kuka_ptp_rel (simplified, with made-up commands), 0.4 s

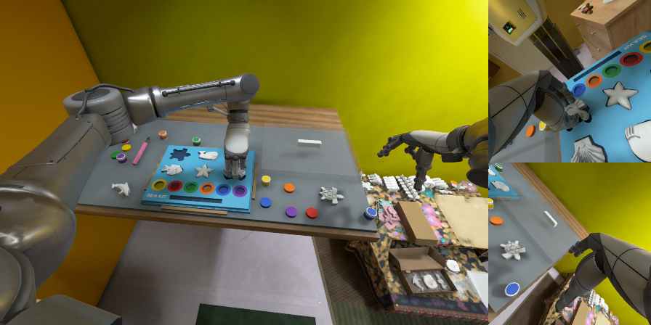R joints 59 77 -66 122 61 -49 40, 618 -269 138, 2 1 -100, 88 48 3, 104, tips 9 -10 133, 26 112 135, 6 113 135, -11 43 71. L joints 69 44 -65 86 116 -103 -108, 566 178 60, -2 -1 -100, 97 25 -2, 24, tips 15 -28 134, 26 -68 136, 7 -69 135, -11 -46 61. Torso joints 671. Base. Head 15 46. Camera 115 20 574, 68 18 -71, 26 -96 0

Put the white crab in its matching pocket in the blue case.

L: PTP_REL {A1 -0.84, A2 -0.69, A3 -0.27, A4 -0.74, A5 -1.07, A6 0.77, A7 -0.31}
L: GRIP(8.7)
